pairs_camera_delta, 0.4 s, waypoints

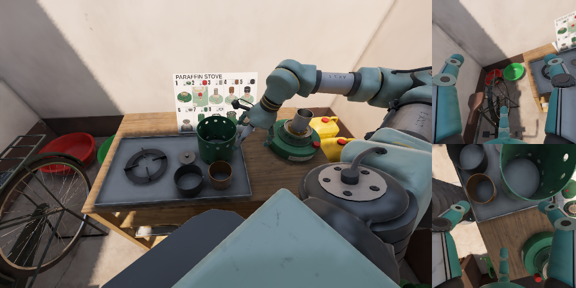R 113 -25 611, -26 57 78, 65 -49 58, 128, tips 0 -72 147, 62 36 147, -62 36 147. L -523 18 146, -23 -46 86, 96 -23 14, 142, tips 0 82 147, 71 -41 147, -71 -41 147. Base. Head -38 49. Camera 1516, 0 -66 -75

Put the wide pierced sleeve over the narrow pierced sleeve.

R: position x=-76 y=+68 z=+6 rotation rx=+5.6 ry=-18.8 rz=-18.9 grip=+1 thumb thumb_x=+0 thumb_y=+0 thumb_z=+0 index index_x=+0 index_y=+0 index_z=+0 middle middle_x=+0 middle_y=+0 middle_z=+0 | L: position x=+0 y=+0 z=+0 | base forward=+0 left=+0 turn_left=+0.0 | head pan=+0.1 tilt=+0.0
